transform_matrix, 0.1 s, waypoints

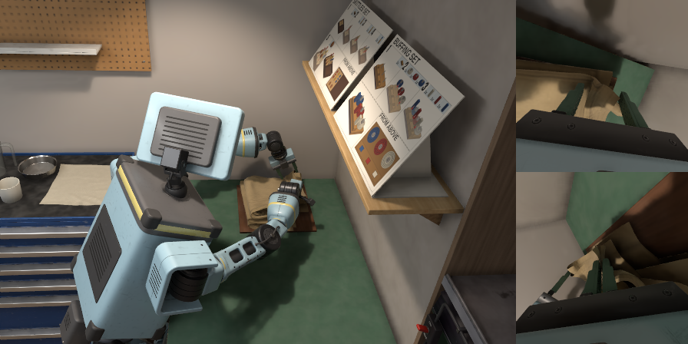R 714 187 77, 57 52 -64, -46 -44 -77, 5. L 756 340 87, 43 -1 -90, 86 -30 41, 63. Base. Camera -190 -1099 1241, 40 73 -56, 89 -45 4
right matrix: 0.679 -0.465 0.568 0.714 -0.734 -0.441 0.517 0.187 0.010 -0.768 -0.641 0.077; gripper: 0.005
left matrix: 0.270 0.861 0.431 0.756 0.955 -0.297 -0.005 0.340 0.124 0.413 -0.902 0.087; gripper: 0.063
base: 0.000 0.000 0.000

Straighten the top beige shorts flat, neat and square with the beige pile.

right matrix: 0.679 -0.466 0.567 0.714 -0.734 -0.441 0.517 0.187 0.009 -0.767 -0.641 0.077; gripper: 0.000
left matrix: 0.263 0.832 0.488 0.765 0.957 -0.288 -0.025 0.337 0.119 0.474 -0.872 0.094; gripper: 0.078
